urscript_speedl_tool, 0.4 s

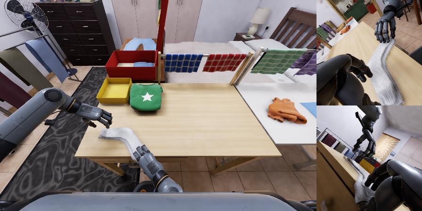R -87 566 146, -40 77 50, -47 -64 61, 35, tips 17 21 123, 26 72 125, 6 74 125, -15 72 121. L -295 495 282, 6 100 0, -100 6 -1, 56, tips 17 -10 124, 27 -82 124, 6 -83 125, -16 -83 121. Base. Head 0 50. Camera 1350, 0 77 64, 100 0 0

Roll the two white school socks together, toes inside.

speedl(in_tool([0.001, 0.011, -0.004, 0.19, 0.01, -0.01]), a=5) # right
rq_move(188) # right
set_thumb([0.001, 0.011, -0.002]) # right
set_index([-0.001, -0.009, 0.000]) # right
set_middle([0.000, -0.009, 0.000]) # right
set_ring([0.000, -0.006, 0.000]) # right
speedl(in_tool([0.000, 0.000, 0.000, 0.00, 0.00, 0.00]), a=5) # left
rq_move(107) # left
set_thumb([0.000, 0.000, 0.000]) # left
set_index([0.000, 0.000, 0.000]) # left
set_middle([0.000, 0.000, 0.000]) # left
set_ring([0.000, 0.000, 0.000]) # left
set_base([0.000, 0.000, 0.000])
set_head([0.00, 0.00])
